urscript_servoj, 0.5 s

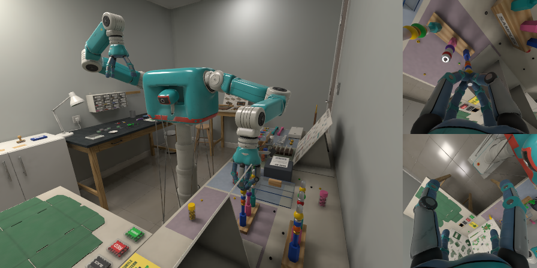R joints 105 35 -49 95 113 -115 2, 350 -60 517, 0 0 -100, 0 100 0, 126, tips 0 -73 123, 72 0 123, 0 72 123, -72 0 123. L joints 17 75 -18 89 -105 79 99, 429 560 160, 17 -1 -99, -1 100 -1, 5, tips 0 8 122, 8 0 122, 0 -11 123, -10 0 123. Torso joints 544. Base. Camera 935 734 496, -80 -52 -29, -53 85 -5
servoj([1.8344, 0.6107, -0.8535, 1.6574, 1.9806, -2.0058, 0.0295]) # right
rq_move(0) # right
set_thumb([0.000, -0.073, 0.123]) # right
set_index([0.072, 0.000, 0.123]) # right
set_middle([0.000, 0.072, 0.123]) # right
set_ring([-0.072, 0.000, 0.123]) # right
servoj([0.2950, 1.3076, -0.3145, 1.5546, -1.8305, 1.3705, 1.7366]) # left
rq_move(244) # left
set_thumb([0.000, 0.008, 0.122]) # left
set_index([0.008, 0.000, 0.122]) # left
set_middle([0.000, -0.011, 0.123]) # left
set_ring([-0.010, 0.000, 0.123]) # left
set_torso([0.544])
set_base([0.000, 0.000, 0.0000])

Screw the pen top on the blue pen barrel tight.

servoj([1.8341, 0.6123, -0.8526, 1.6601, 1.9818, -2.0056, 0.0311]) # right
servoj([0.2960, 1.3312, -0.3433, 1.5786, -1.8206, 1.3465, 1.4278]) # left
rq_move(255) # left
set_thumb([0.000, -0.010, 0.110]) # left
set_index([-0.018, -0.001, 0.103]) # left
set_middle([-0.001, 0.020, 0.099]) # left
set_ring([0.019, -0.001, 0.100]) # left
